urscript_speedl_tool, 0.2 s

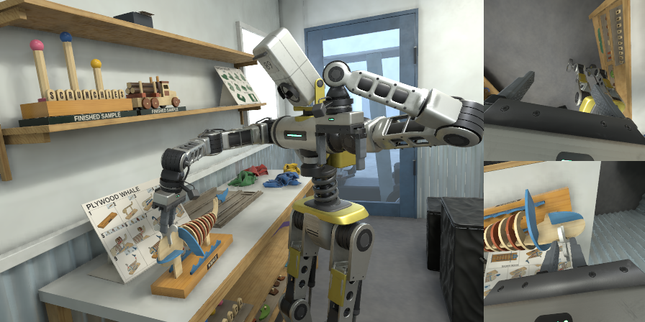R -255 343 913, -25 97 8, -32 -1 -95, 22. L 227 163 778, 0 100 0, -52 0 86, 110. Base. Camera 553, -2 18 98, 100 9 0

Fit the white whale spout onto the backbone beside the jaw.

speedl(in_tool([-0.016, -0.001, -0.058, 0.03, 0.03, 0.01]), a=5) # right
rq_move(186) # right
speedl(in_tool([0.000, 0.000, 0.000, 0.00, 0.00, 0.00]), a=5) # left
rq_move(0) # left
set_base([0.000, 0.000, 0.00])
